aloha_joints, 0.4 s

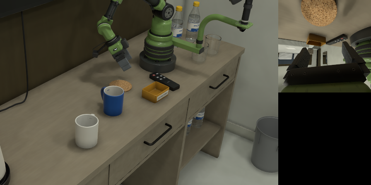R joints 16 49 104 12 67 -4, 266 3 876, -26 52 -81, -82 -56 -10, 94. Camera 1606 911 1704, -73 -45 -52, -56 82 8
[0.279, 0.849, 1.811, 0.215, 1.171, -0.071, 1.00]

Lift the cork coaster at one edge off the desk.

[0.166, 0.908, 1.797, 0.108, 0.834, 0.058, 1.00]
